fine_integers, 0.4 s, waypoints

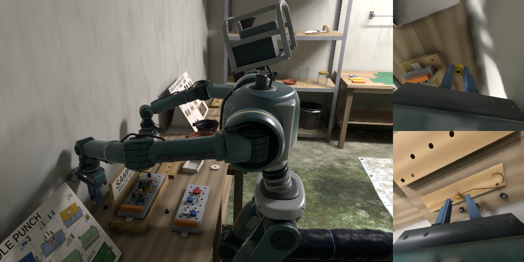R 552 -313 55, -1 0 -100, 18 98 -1, 33. L 597 169 103, -1 1 -100, 87 -50 -1, 22. Base. Camera 50 1036 781, 17 -90 -40, -98 -18 -2
55200,-31322,5534,-2893,-31161,72,3286,59673,16937,10316,-27090,-15650,-2,2230,0,0,0

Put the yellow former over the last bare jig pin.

55173,-31327,5568,-2894,-31164,73,3286,58931,16665,17733,-27231,-15581,-70,0,-28,5,0
